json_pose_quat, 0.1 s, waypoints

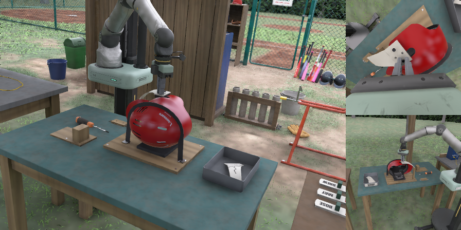R 373 547 250, 0 0 -100, 54 84 0, 8. Base. Camera 1495 1186 656, -83 -42 -37, -48 87 8
{"arm": {"position": [0.373, 0.547, 0.250], "rotation": [0.002, -0.279, -0.960, 0.001], "gripper": 0.008}, "base": [0.000, 0.000, 0.000]}

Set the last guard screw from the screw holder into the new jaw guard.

{"arm": {"position": [0.374, 0.548, 0.250], "rotation": [0.002, -0.491, -0.871, 0.001], "gripper": 0.000}}
